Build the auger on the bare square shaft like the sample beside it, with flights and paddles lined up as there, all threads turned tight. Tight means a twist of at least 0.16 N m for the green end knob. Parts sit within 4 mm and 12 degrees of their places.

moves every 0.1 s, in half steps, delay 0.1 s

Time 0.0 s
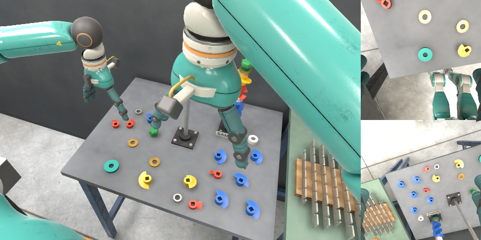C546 R510572311500600500417500556126t500425646i512574647m488574647e551551261 L447627387499600500583501444126t500575645i512426647m488426647e375581377

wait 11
L503504497498502499500
L511508493495502495500
L520514489492504492500
L527518485489506488500
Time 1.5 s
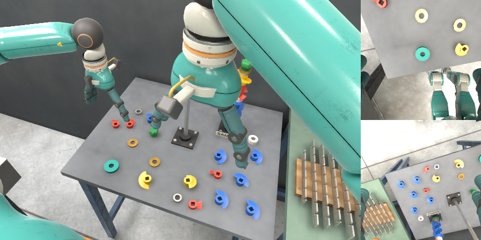C546 R510572311500600500417500556126t500425646i512574647m488574647e551551261 L449628386502600498582497443126t500575645i512426647m488426647e375582377

L532522481486508485500
L540524477482508480500
L546526472480508476500e501510504
L551522466476506471500
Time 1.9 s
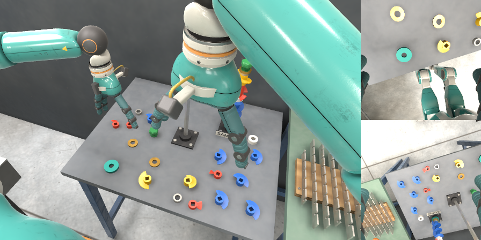C546 R510572311500600500417500556126t500425646i512574647m488574647e551551261 L458634381515597484576478439126t500575645i512426647m488426647e376585379

L554516461473504468500
L558510458472502464500
L561500457469498458500
L561486457466494455500
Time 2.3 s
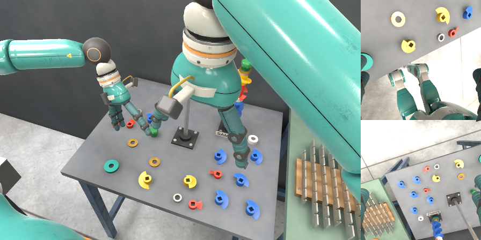C546 R510573311500600500417500556126t500425646i512574647m488574647e551551261 L470636372535587466567451444126t500575645i512426647m488426647e375588380

L560470462463486454500e483520498
L557454471461480452500
L551440483459472451500
L542430502459464453500
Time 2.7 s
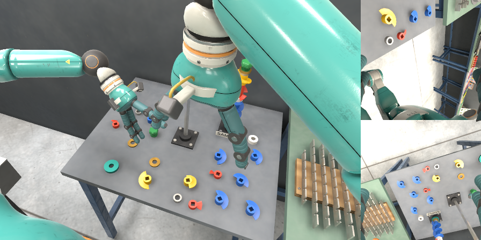C546 R510573311500600500417500556126t500425646i512574647m488574647e551551261 L483628364566558451549418469126t500575645i512426647m488426647e372593380

L532428521458458457500
L523432540457452461500e461514483
L511444559457444470500e458508480
L499460577457440478500e460508479
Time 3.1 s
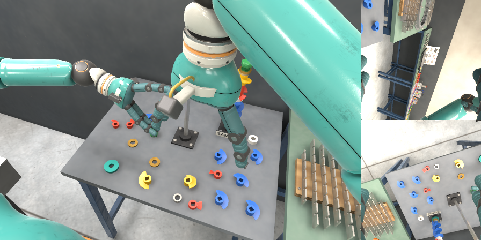C546 R510573311500600500417500556126t500425646i512574647m488574647e551551261 L490612370592520465525404510126t500575645i512426647m488426647e364598377

L485482586457438486500e462508479
L472506592458436496500
L459528591456436507500
L449546583454440514500e472492478
